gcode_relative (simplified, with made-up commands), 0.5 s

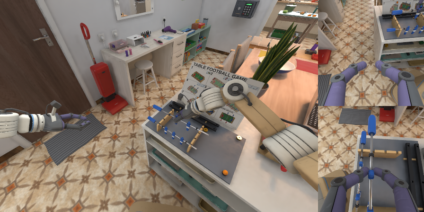R 523 -21 155, 29 48 -83, 86 -51 0, 5, tips 0 -11 145, 0 11 146. L 409 384 207, 63 -44 -64, -57 -82 0, 17, tips 0 17 146, 0 -17 146. Base. Head 7 45. Camera 105 17 651, 70 8 -71, 12 -99 0

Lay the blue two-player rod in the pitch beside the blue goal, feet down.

T1 G91 G1 X-1.9 Y-1.7 Z1.0 A0.0 B0.0 C0.0 S0.0
T2 G91 G1 X-2.2 Y-1.8 Z1.6 A0.1 B-0.1 C0.0 S17.4
M100 (base) -70.5 -101.5 4.9
